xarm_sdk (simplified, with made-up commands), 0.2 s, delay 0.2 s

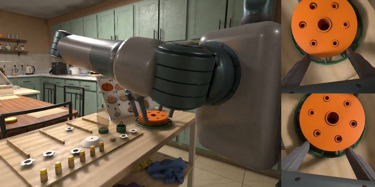R 580 -193 868, 3 30 -95, 100 -10 0, 98. L 596 -31 868, -2 -30 -95, -100 8 0, 96. Base. Camera -149 480 1154, 81 -56 -17, -56 -83 0
right.set_servo_cartesian([579.8, -192.9, 867.9, -180.0, -17.5, 84.3])
right.set_gripper_position(647)
left.set_servo_cartesian([596.0, -31.0, 867.6, -179.8, -17.3, -94.9])
left.set_gripper_position(634)
base.move(0.0, 0.0, 0.0)

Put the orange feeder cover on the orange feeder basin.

right.set_servo_cartesian([579.7, -190.2, 880.0, -179.8, -18.0, 84.3])
right.set_gripper_position(642)
left.set_servo_cartesian([595.1, -34.4, 881.3, -180.0, -18.0, -95.3])
left.set_gripper_position(632)
